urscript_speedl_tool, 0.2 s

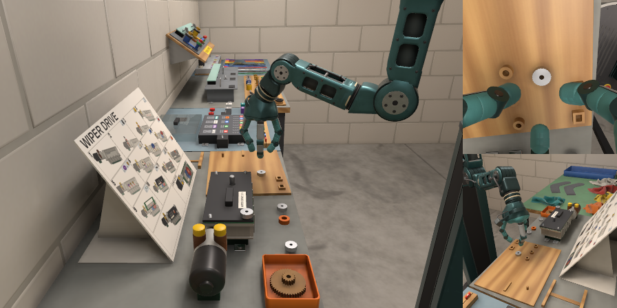R 78 386 938, 1 100 -1, 80 -1 -59, 41, tips 0 -29 152, 25 14 152, -25 15 152. Base. Camera 1329, -1 39 92, 100 2 0

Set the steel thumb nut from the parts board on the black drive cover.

speedl(in_tool([0.018, -0.005, 0.140, 0.03, 0.00, -0.03]), a=5)
rq_move(183)
set_thumb([0.000, 0.000, 0.000])
set_index([0.000, 0.000, 0.000])
set_middle([0.000, 0.000, 0.000])
set_base([0.000, 0.000, 0.00])
